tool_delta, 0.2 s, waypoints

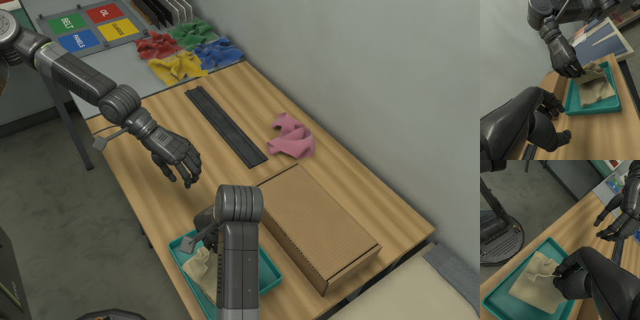R -51 732 380, 16 97 -17, -65 23 72, 0, tips 17 46 122, 23 56 126, 4 51 124, -13 48 122, -27 49 109. L -143 702 544, 22 97 -12, -85 25 47, 34, tips 15 -22 124, 21 -71 126, 4 -72 125, -13 -72 122, -27 -73 109. Base. Camera 841, 0 76 65, 100 0 0

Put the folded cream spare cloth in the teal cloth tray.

R501513504507500499500t502524487i496479491m500494497r500500500l500500500 L500500500500500500501t500500500i500500500m500500500r500501500l500500500 B500500500
